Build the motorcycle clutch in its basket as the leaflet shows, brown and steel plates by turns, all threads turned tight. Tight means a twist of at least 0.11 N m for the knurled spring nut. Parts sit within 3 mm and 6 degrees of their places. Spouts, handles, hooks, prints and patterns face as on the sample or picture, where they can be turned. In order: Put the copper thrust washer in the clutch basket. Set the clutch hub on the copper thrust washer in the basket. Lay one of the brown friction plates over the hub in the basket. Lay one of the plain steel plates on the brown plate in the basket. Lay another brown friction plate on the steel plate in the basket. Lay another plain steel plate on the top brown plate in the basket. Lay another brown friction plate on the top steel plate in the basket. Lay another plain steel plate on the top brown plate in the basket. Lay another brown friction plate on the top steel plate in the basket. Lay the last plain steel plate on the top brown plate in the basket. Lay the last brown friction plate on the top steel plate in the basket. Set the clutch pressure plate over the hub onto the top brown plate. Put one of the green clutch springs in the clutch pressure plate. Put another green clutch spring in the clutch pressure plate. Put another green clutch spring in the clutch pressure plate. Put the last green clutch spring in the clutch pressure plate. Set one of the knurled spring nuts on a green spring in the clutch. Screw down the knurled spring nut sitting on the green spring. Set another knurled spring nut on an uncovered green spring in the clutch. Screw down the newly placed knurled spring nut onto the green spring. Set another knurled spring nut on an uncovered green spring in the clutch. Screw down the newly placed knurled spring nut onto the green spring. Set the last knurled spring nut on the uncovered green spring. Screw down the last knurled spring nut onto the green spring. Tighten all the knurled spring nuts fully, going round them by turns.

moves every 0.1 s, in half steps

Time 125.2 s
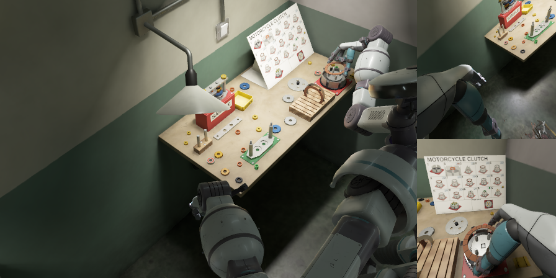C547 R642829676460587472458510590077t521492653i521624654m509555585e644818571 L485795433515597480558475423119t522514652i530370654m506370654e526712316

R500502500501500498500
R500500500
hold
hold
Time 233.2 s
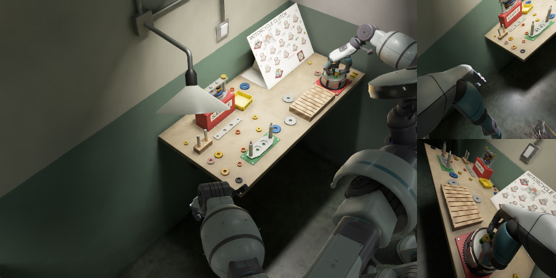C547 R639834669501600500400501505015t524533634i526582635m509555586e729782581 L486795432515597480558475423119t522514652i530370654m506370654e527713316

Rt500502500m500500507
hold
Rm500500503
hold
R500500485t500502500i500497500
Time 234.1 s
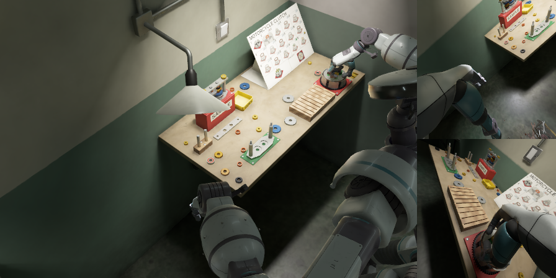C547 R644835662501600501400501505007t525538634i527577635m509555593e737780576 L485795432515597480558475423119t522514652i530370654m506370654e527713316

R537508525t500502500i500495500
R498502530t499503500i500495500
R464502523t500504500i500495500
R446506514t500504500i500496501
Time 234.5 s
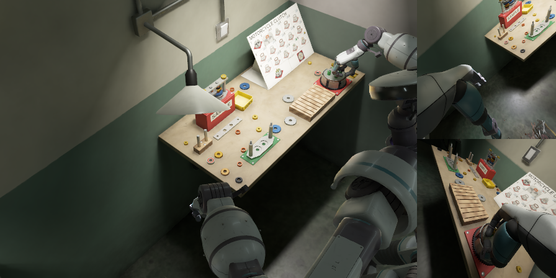C547 R645835665500600501400500503000t524541634i528567634m509555593e735781577 L486795431515597480558475423119t522514652i530370654m506370654e527713316

R440506508t500504500i500498502
R439504501t500505500i499503502
R440500499t499500499i499502501
R450500492t497507496i500497498m500500499
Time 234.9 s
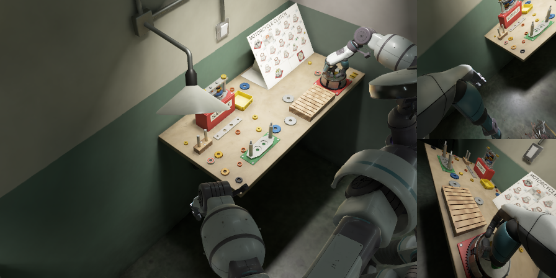C547 R634836665501600500400501505000t528542635i528568636m509555593e728784580 L486795432515597480558475423119t522514652i530370654m506370654e527713316

R476500483t497510495i501492496m500499496e502498501
R513500483t499512494i502490495e526484491
R552498494t500509496m500500496e537478486
R575500501t500508497i501493497m500500496e545476482
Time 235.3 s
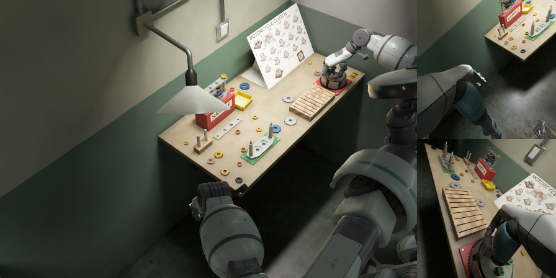C547 R635836662501600500400501505000t525548632i528563633m509554589e732782579 L485795432515597480558475423119t522514652i530370654m506370654e527712316

R583502501t500509497i501493497m500500496
R566502510t500507497i501494497m500500496
R534500528t500503499i501499500m500500496
R497502532498500499500t500499500i500501501m500500496
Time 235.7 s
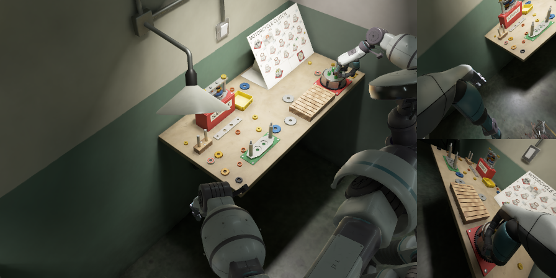C547 R649836664500600500400500504000t524548633i529562634m509554584e738779576 L486795432515597480558475423119t522514652i530370654m506370654e527713316

R464500525i500503501m500501497
R442504515m500501500
R430506511m500500502
R428506511m500500503
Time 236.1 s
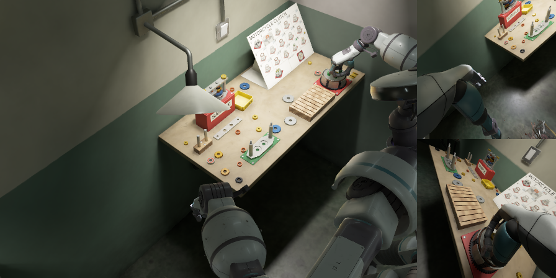C547 R640836665500600500400500503000t525546633i529563633m509555582e731782579 L486795431515597480559475423119t522514652i530370654m506370654e527713316

R434502504i500501500
R450502494t495509497i500498499m500500502
R476502481t495512495i501493496m500500499
R514502479t497513494i501493496m500500497
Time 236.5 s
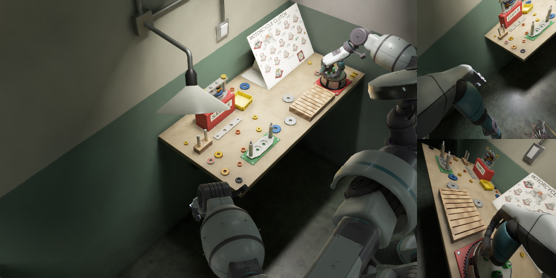C547 R630836663500600500400500505000t527547633i529563634m509555584e728784581 L486795432515597480558475423119t522514652i530370654m506370654e527713316

R551500490t499510495i501493496
R573500498m500500497
R580500502t500509496m500501497
R566502510t499505498i500496499m500500497
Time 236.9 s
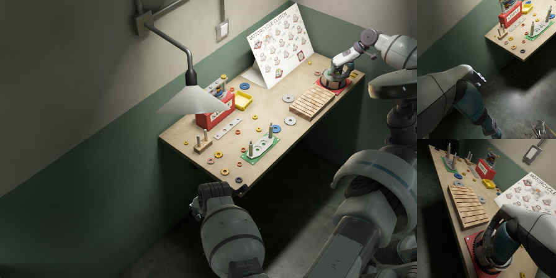C547 R644836662500600500400500505000t526549632i529563634m509555580e737779576 L486795432515597480558475423119t522514652i530370654m506370654e527713316

R535502529t499500500i500501501m500501497
R497502532t499499500i500501501m500501500
R464500525i500503501m500500503
R441504517t499501499m500499505
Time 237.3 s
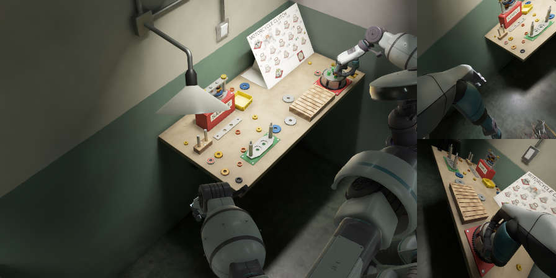C547 R647835665500600500400500503000t525544633i529559633m509556579e735780577 L486795431515597480558475423119t522514652i530370654m506370654e527713316

R428506511m500499505
R426508512i499506502
R432504506t500501499i500503501m500500502
R446502493t497512496i501496498m500500502e476506512
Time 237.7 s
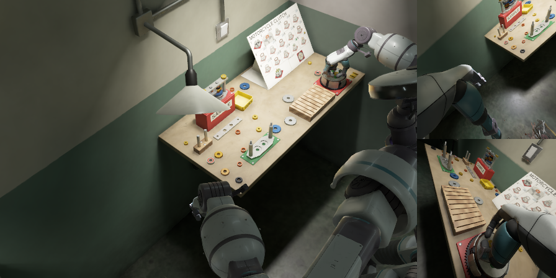C547 R634836666500600500400500505002t530537635i529565635m509555584e728783581 L486795432515597480558475423119t522514652i530370654m506370654e527713316

R471504479t495518493i501493496m500500499e502496501
R510502478t498517493i501493496m500500497
R547502488t499512495
R573500500i500494497m500500496
